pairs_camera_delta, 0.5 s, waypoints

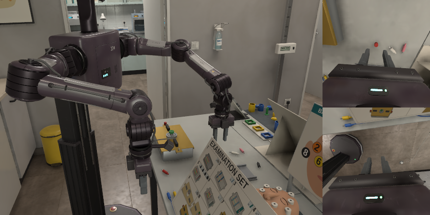R -58 253 833, 3 92 38, 18 37 -91, 28. L 284 151 1258, 2 93 38, 98 -10 19, 38. Base. Camera 709, -3 -93 -38

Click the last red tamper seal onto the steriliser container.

R: position x=+0 y=-1 z=+0 rotation rx=-0.1 ry=+0.0 rz=+0.0 | L: position x=+2 y=+64 z=+26 rotation rx=+0.4 ry=+0.4 rz=+0.0 | base forward=+0 left=+0 turn_left=+0.0
